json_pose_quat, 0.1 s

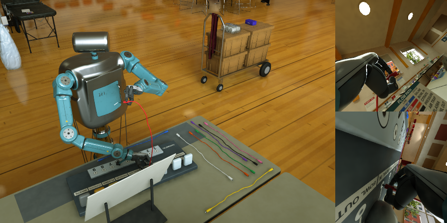R 578 -86 51, 84 1 -55, -1 100 0, 1, tips 17 34 107, 19 55 109, 7 45 63. L 494 -150 494, 45 -78 -44, -22 38 -90, 1, tips 17 -34 106, 19 -56 108, 6 -45 63. Base. Camera 1492 -974 1244, -56 64 -53, 75 66 0
{"right": {"position": [0.578, -0.086, 0.051], "rotation": [0.476, -0.005, 0.879, 0.005], "gripper": 0.001, "thumb": [0.017, 0.034, 0.107], "index": [0.019, 0.055, 0.109], "middle": [0.007, 0.045, 0.063]}, "left": {"position": [0.494, -0.150, 0.494], "rotation": [0.137, -0.222, 0.819, -0.511], "gripper": 0.001, "thumb": [0.017, -0.034, 0.106], "index": [0.019, -0.056, 0.108], "middle": [0.006, -0.045, 0.063]}, "base": [0.000, 0.000, 0.000]}

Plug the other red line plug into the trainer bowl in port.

{"right": {"position": [0.574, -0.088, 0.048], "rotation": [0.457, -0.005, 0.890, 0.005], "gripper": 0.000, "thumb": [0.019, 0.048, 0.099], "index": [0.022, 0.040, 0.099], "middle": [0.007, 0.046, 0.063]}, "left": {"position": [0.494, -0.150, 0.493], "thumb": [0.018, -0.040, 0.103], "index": [0.020, -0.050, 0.104], "middle": [0.006, -0.045, 0.062]}}
